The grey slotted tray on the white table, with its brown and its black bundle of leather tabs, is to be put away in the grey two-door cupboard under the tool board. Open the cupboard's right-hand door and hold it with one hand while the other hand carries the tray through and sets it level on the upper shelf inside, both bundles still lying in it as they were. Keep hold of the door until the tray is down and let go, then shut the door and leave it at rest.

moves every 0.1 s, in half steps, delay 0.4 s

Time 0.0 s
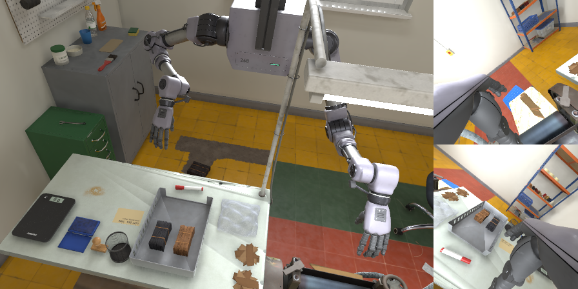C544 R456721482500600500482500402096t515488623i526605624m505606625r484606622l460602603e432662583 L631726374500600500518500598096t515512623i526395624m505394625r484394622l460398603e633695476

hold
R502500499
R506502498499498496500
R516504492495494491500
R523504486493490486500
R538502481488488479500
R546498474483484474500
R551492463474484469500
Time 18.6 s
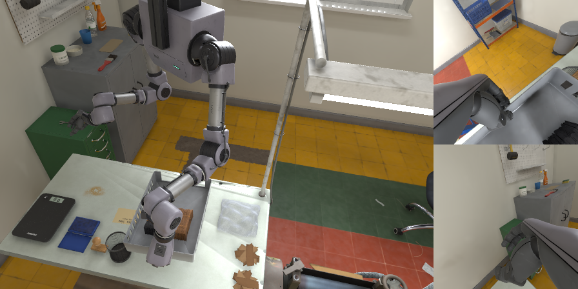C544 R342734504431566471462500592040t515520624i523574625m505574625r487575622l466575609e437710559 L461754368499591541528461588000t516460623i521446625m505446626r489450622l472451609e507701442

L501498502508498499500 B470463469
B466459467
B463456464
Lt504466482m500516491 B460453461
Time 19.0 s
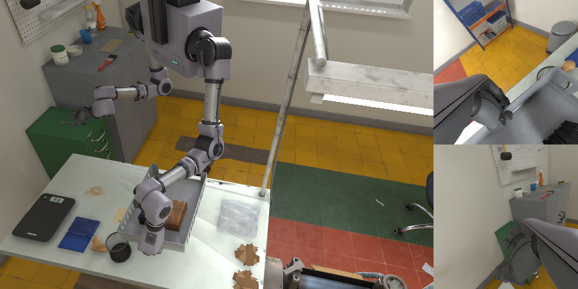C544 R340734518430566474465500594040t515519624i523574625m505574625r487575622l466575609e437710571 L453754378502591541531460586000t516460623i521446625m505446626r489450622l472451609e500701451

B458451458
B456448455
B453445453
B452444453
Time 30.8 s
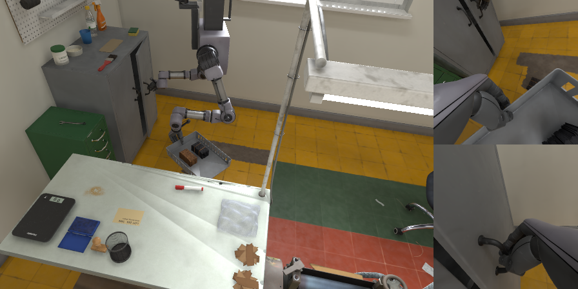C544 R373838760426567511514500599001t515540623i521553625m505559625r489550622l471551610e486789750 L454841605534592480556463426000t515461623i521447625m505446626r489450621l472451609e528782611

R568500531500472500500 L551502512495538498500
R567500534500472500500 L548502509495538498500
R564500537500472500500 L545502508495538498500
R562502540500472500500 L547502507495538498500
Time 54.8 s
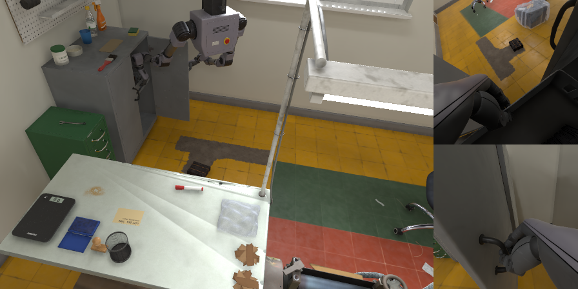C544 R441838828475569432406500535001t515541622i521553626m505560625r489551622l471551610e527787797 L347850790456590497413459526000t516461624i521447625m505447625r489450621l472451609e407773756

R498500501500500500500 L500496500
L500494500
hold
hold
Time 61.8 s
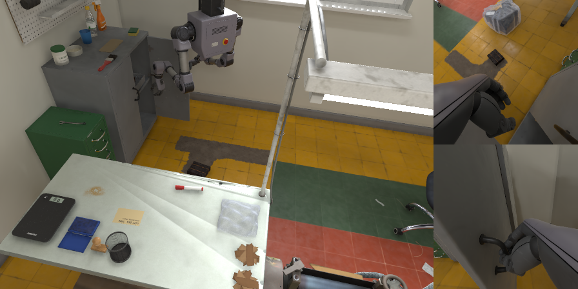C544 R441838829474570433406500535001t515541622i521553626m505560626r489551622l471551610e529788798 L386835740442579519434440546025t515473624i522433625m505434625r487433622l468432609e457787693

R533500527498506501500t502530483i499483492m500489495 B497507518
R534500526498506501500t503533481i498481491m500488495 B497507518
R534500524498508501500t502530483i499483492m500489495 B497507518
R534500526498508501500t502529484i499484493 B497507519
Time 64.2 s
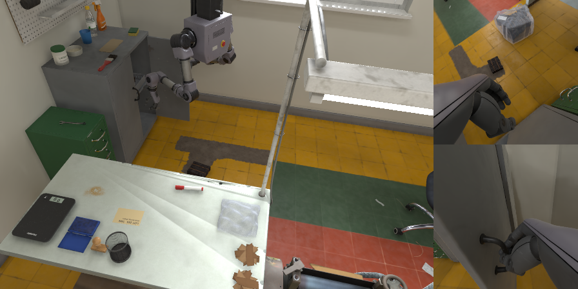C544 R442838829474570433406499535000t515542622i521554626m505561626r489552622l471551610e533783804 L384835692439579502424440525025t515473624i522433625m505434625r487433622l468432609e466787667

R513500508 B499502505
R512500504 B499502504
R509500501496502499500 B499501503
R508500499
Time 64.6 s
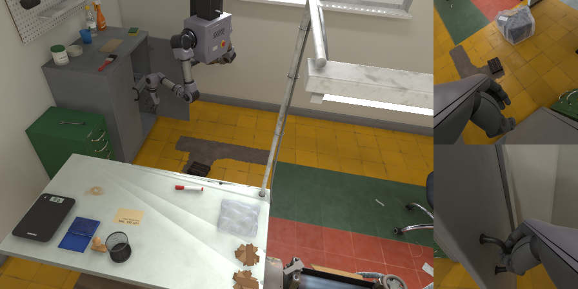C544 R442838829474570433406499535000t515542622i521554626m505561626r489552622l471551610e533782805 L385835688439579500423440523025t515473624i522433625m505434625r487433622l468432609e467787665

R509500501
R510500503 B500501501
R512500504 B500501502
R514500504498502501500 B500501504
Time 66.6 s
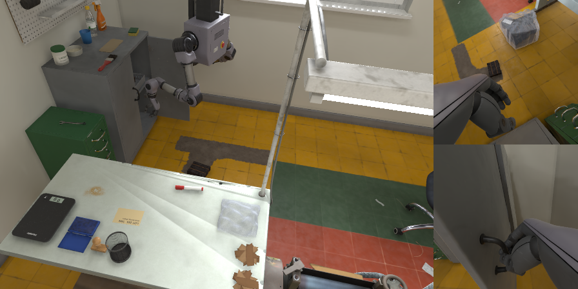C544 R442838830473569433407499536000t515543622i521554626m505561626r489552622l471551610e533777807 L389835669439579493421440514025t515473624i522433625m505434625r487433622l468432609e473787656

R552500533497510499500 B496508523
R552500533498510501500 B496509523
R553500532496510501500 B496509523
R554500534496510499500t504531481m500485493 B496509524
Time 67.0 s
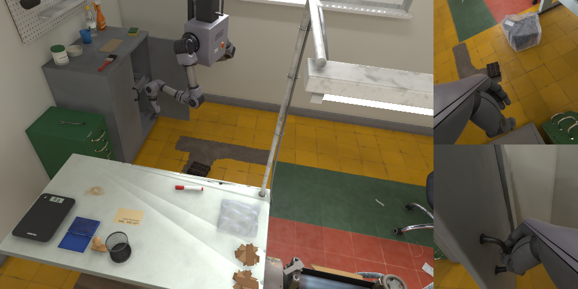C544 R442838830473569433407499536000t515543622i521554626m505561626r489552622l471551610e533774808 L391835661440579490420440510025t515473624i522433625m505434625r487433622l468432609e476787651

R555500536497510499500 B496509524
R557500537498510501500 B495509525
R557500535496510501500 B495509525
R559500537496510499500 B495509526
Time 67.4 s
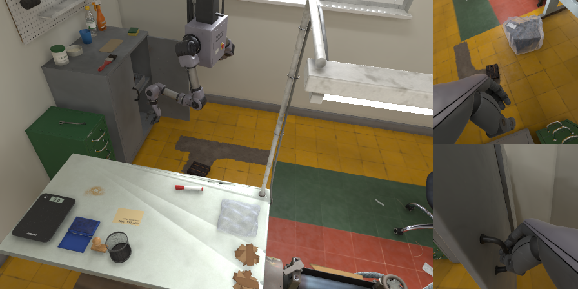C544 R442838830473569433407499536000t515543622i521555626m505562626r489553622l471551610e531770809 L395835650440579486420440504025t515473624i522433625m505434625r487433622l468432609e480787646

R559500537497510499500 B496509525
R560500539497510499500 B496509526
R561500536496512499500 B495510526
R561500536496512501500 B495510526
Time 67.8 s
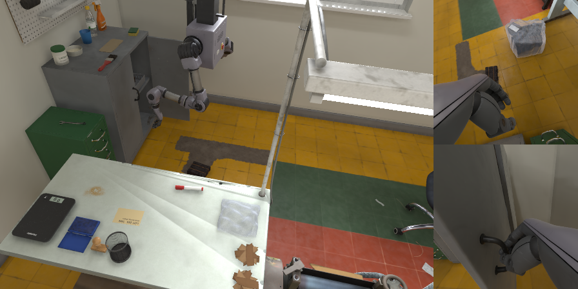C544 R442838830473569433407499536000t515543622i521555626m505562626r489553622l471551610e529766810 L400835637442579481420440498025t515473624i522433625m505434625r487433622l468432609e485787642

R561502536498510501500 B495510525
R559500535497510499500 B496509524
R559500537497510499500 B496508524
R562502538496510499500 B496509525
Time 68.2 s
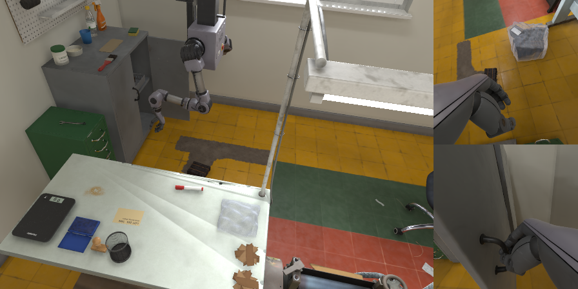C544 R442838830473569433407499537000t515543622i521555626m505562626r489553623l471551610e526762810 L406835627443579477420440491025t515473624i522433625m505434625r487433622l468432609e491787637

R560502534496510499500 B496509524
R557502531497510499500 B496509523
R557502531498510501500 B496508522
R558500533497510499500 B496508522
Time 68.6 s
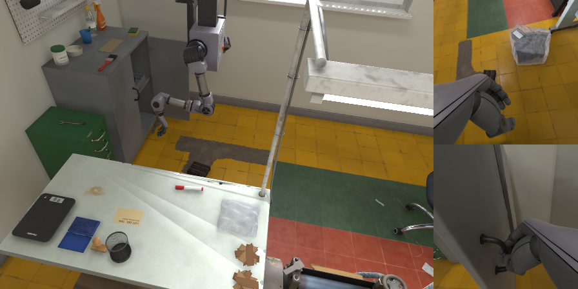C544 R442838830473570433407499536000t515543622i521555626m505562626r489553623l471551610e523759810 L412835616445579473421440486025t515473624i522433625m505434625r487433622l468432609e496787633

R555500532497510499500 B496508522
R555502530496508499500 B496508521
R552502529496508499500 B496507519
R552502527497508499500 B497506518
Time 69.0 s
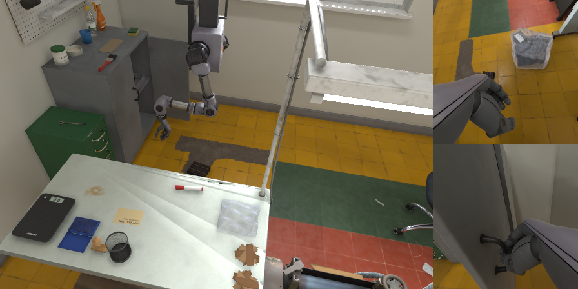C544 R442838830472569433407498537000t515543622i521555626m505562626r489553622l471551610e518756809 L419835607447579469422440480025t515473624i522433625m505434625r487433622l468432609e502787630

R552502527497508499500 B497506518
R551502525497508499500t504530482i498477489r500499500 L509502501499500498500 B497506517
R548502522497508499500 B497506516
R544502518496506499500 B497506514
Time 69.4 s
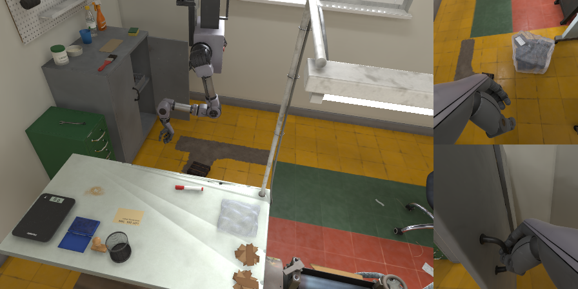C544 R442838830473569433407499537000t515543622i521555626m505562626r489553623l471551610e514755807 L425834600449579466423440476025t515473624i522433625m505434625r487433622l468432609e507787627

R543500519496506499500 B498505513
R542500517 B498504512
R539500516497504499500 B498504511
R537500515498504501500 B498504509
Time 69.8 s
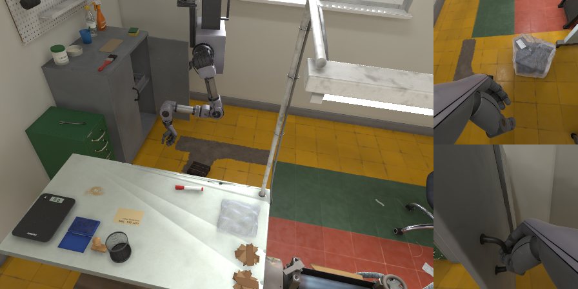C544 R442838831473570434407499537000t515543622i521555626m505562626r489553622l471551610e511754805 L431835594451579463425441472025t515473624i522433625m505434625r487433622l468432609e511787625

R534500512498504501500 B499503508
R532500508497504499500t505530483i498476488m500486494r500497499 B499502507
R530500509 B499502505
R526500508497502499500 B499502504
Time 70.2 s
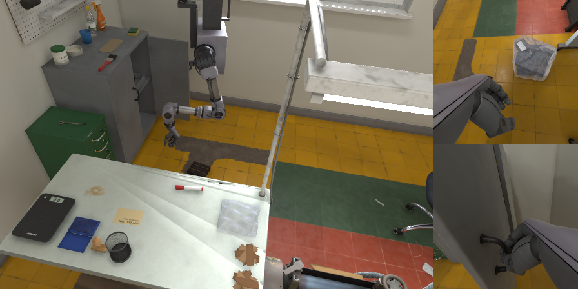C544 R442838831473569433407499537000t515543622i521555626m505562626r489553622l471551610e508755803 L435835590453579462426441470025t515473624i522433625m505434625r487433622l468432609e514787624

R525500504
hold
hold
hold
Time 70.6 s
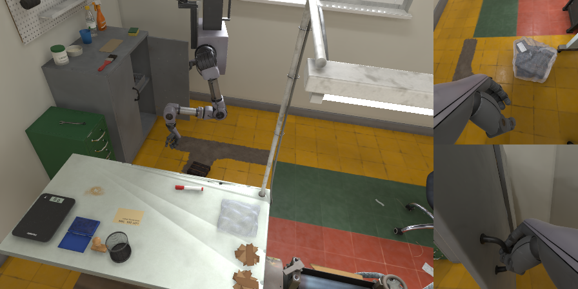C544 R442838831473570433407499537000t515544622i521555626m505563626r489554622l471551610e506755802 L437835588453579461426441468025t515473624i522433625m505434625r487433622l468432609e516787623

hold
R508500487500504500500
R505500471500510500500
R501500449498520501500
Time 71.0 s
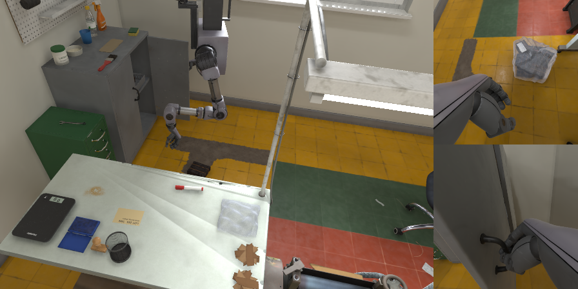C544 R442838831473570434407499537000t515544622i521555626m505563626r489554622l471551610e506755802 L438835588453579461426441468025t515473624i522433625m505434625r487433622l468432609e516787623

R498500433496526501500
R493500424496528501500
R487500426496526501500
R485498431496524501500
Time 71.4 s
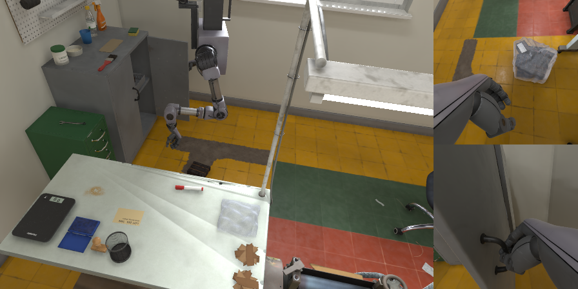C544 R442838827470570436409498541000t515544622i521554625m505562626r489553622l471551610e510752803 L439835588454579461426441468025t515473624i522433625m505434625r487433622l468432609e516787623

R482498436496522501500t505531481i498478490
R480500435496520501500
R478498438496520501500
R473498435494522500500
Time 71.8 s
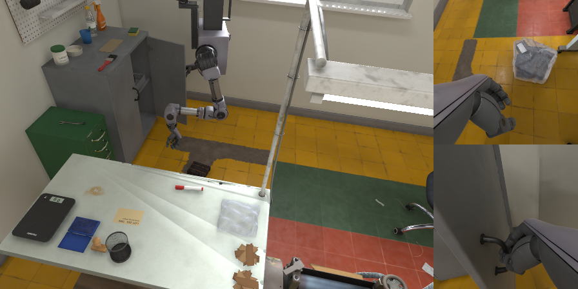C544 R438838813457570442418497558000t515543622i521554625m505561626r489552622l471551610e519742804 L439835588454579460426441468025t515473624i522433625m505434625r487433622l468432609e516787623

R466498431494526500500t504528484i498480491m500489496r500499501
R457498424496528501500t504531481i498478489
R447498419496532501500r500500501
R440498419494532502500t504532481
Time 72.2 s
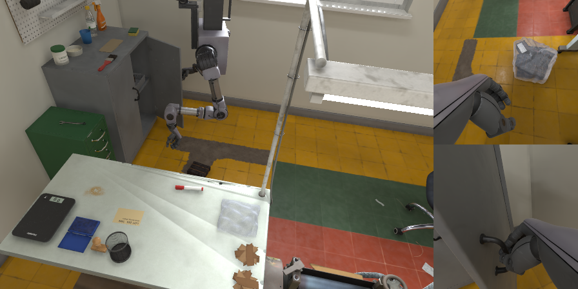C544 R433838801448569449428497570000t516543622i521554626m505561625r489552622l471551610e518738807 L439835588454579460426441468025t515473624i522433625m505434625r487433622l468432609e516787623

R433498422494534502500m500489495
R428498426494536502500
R424498433497534503500
R420498439497534503500
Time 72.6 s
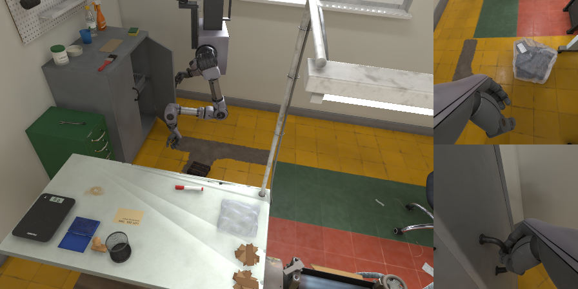C544 R425838788439568459443498582000t516542622i521554626m505561626r489551622l471551610e517744805 L439835588454579460426441468025t515473624i522433625m505434625r487433622l468432609e516787623

R415498445497536503500
R412498454498538505500
R408498460499538504500
R406498467499538504500
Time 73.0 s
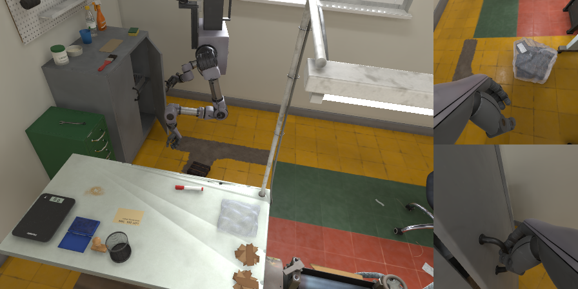C544 R407838772430568477468499595000t516542622i521553626m505561626r489552622l471551610e516764788 L439835588454579460426441468025t515473624i522433625m505434625r487433622l468432609e516787623

R405498476499536504500
R409498481499536504500
R418498488499532504500
R428498493499528504500t504533480i498479490r500501501
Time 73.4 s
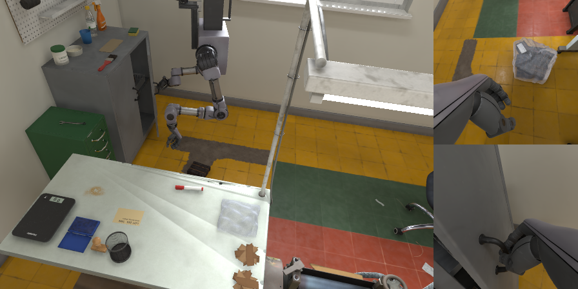C544 R391838764427568494491500600000t516542622i521553625m505561625r489552622l471551610e504783763 L439835588454579460426441468025t515473624i522433625m505434625r487433622l468432609e516787623

R449498499501520504500
R466498501501514504500
R478498503501510504500
R484498503499508504500
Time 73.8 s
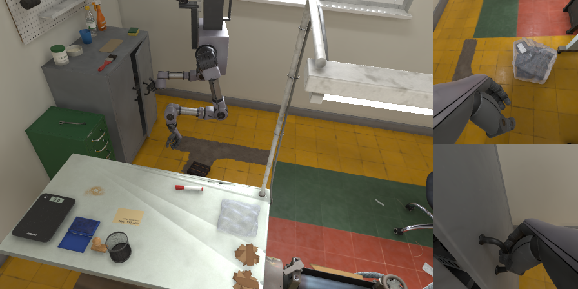C544 R370838760428568514519500598000t516542622i521553625m505560625r489552622l471551610e482790745 L439835588454579460426441468025t515473624i522433625m505434625r487433622l468432609e516787623

R484498503501506504500
R487498505501506502500
hold
Ri498480490m500490496
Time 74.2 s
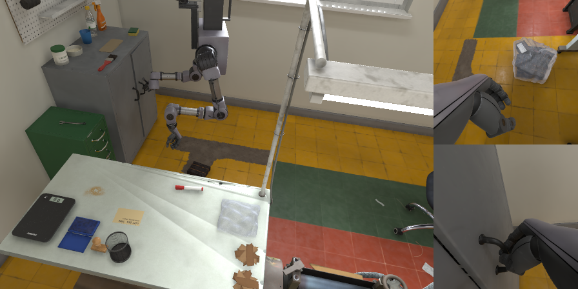C544 R363838760429568521528500596000t516542622i521553626m505561625r489552622l471551610e469789740 L439835588454579460426441468025t515473624i522433625m505434625r487433622l468432609e516787623

R501498504t504531482i498480491
Rt504533480i498479490
Rt502523488i499486494m500493497
R501498504501500504500t500506498i500496499m500498500r500500501
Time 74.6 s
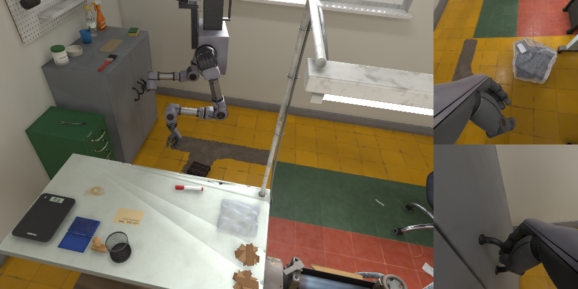C544 R360838760431568523532500595000t516542622i521553626m505561625r489552622l471551610e464788739 L439835588454579460426441468025t515473624i522433625m505434625r487433622l468432609e516787623

Rt500499500i500501500m500501500r500501500
Rl500501500
Rt500500499r500503500l500502500
Ri500501500m500502500
Rt500499499i500504500m500504500r500506500l499504500
Rt500492501i501510500m500507500r499509500l499506500
Rt500486501i501512500m500509500r499510500l497515500
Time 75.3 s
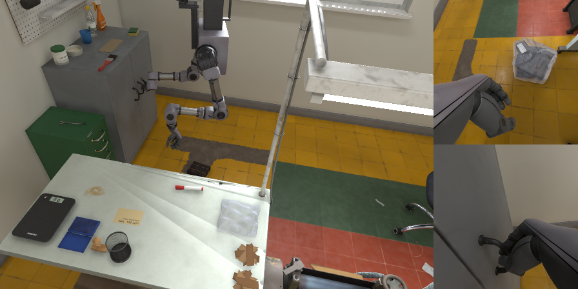C544 R360838760430567523532500595005t515539623i521555626m505562626r489551621l471552610e465788739 L439835588454579460426441468025t515473624i522433625m505434625r487433622l468432609e516787623

Rt500484501i501513500m500511500r499513500
Rt500487501i501512500m500511500r499513500l497515500
Rm500507500r499511500
Rm500503500l498507500
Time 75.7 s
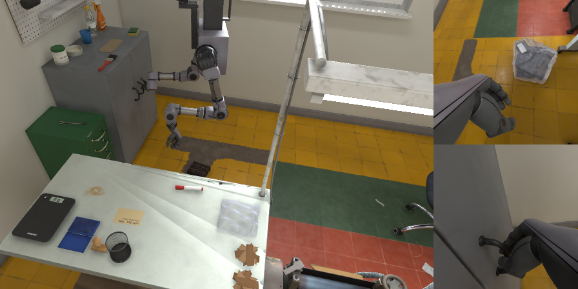C544 R360838760429567524532500595011t515536623i521558626m505565625r488557621l470556609e465788739 L439835588454579461426441468025t515473624i522433625m505434625r487433622l468432609e516787623

Rm500499500
Rm500498500
Rm500497500
R502496499
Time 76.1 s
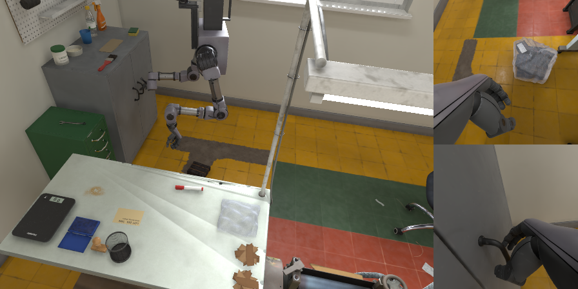C544 R360838760429567524532500595041t515520624i523574626m505578626r487573621l467572610e465788739 L439835588454579461426441468025t515473624i522433625m505434625r487433622l468432609e516787623

R509490497
R519482493
R527476493
R533470491
R542460486
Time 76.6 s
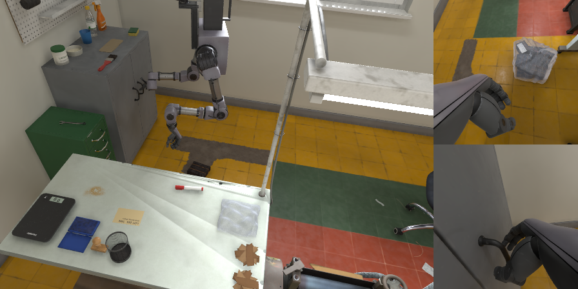C544 R360838760429567524532500595042t515519624i523575626m505576626r487575621l466576610e465788739 L439835588454579461426441468025t515473624i522433625m505434625r487433622l468432609e516787623

R549452483
R553448482
R552452484
R538462489
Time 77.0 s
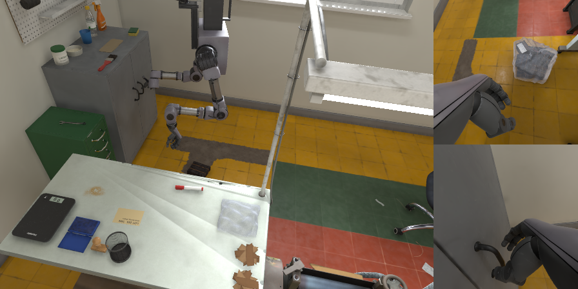C544 R365833759429567523532500595042t515519624i523575626m505575626r487575621l466576610e471789738 L439835588454579461426441468025t515473624i522433625m505434625r487433622l468432609e516787623

R523476492
R509488497
hold
R500500500
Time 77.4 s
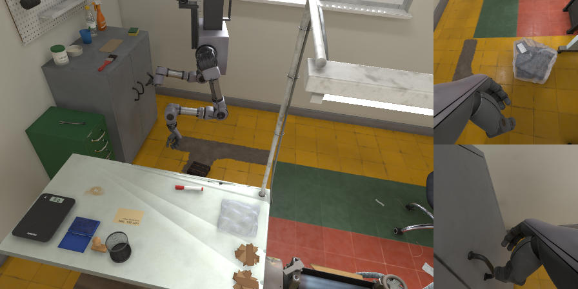C544 R376823755430567523532500595042t515519624i523575626m505575626r487575621l466576610e483790735 L439835588454579461426441468025t515473624i522433625m505434625r487433622l468432609e516787623

hold
hold
hold
hold
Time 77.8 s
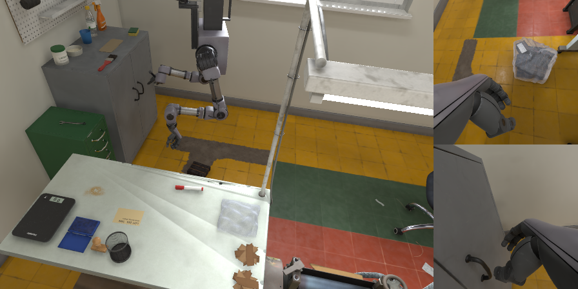C544 R379819754429567523532500595042t515519624i523575626m505575626r487575621l466576610e486790733 L439835588454579460426441468025t515473624i522433625m505434625r487433622l468432609e516787623

hold
hold
hold
hold
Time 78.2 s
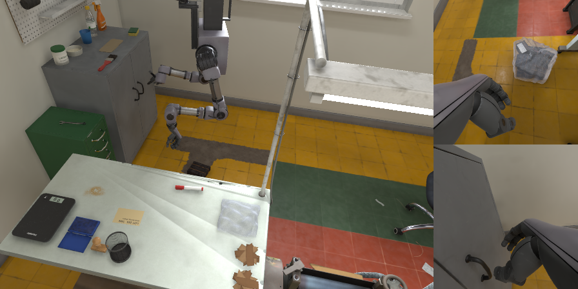C544 R379819754429567524532500595042t515519624i523575626m505575626r487575621l466576610e486790733 L439835588454579461426441468025t515473624i522433625m505434625r487433622l468432609e516787623

hold
hold
hold
hold
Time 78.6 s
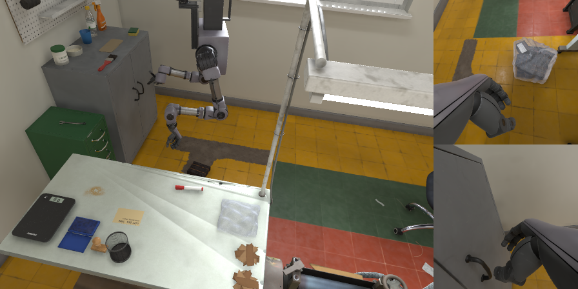C544 R379819754429567524532500595042t515519624i523575626m505575626r487575621l466576610e486790733 L439835588454579461426441468025t515473624i522433625m505434625r487433622l468432609e516787623

done
